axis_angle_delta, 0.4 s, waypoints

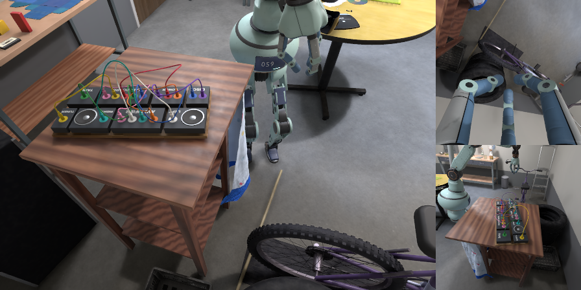R 569 -84 1120, 9 24 -97, 35 90 26, 22, tips 0 -18 146, 17 9 147, -16 9 147. Base. Camera 1069 -328 1478, -63 3 -77, 11 99 -5

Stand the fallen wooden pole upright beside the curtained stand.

position: 0.0 0.2 0.0; rotation: -1.00 0.00 0.02 0.1; gripper: 2.1; thumb: 0.0 -0.1 0.0; index: 0.0 0.0 0.0; middle: 0.0 0.0 0.0
base: 1.3 4.8 3.0
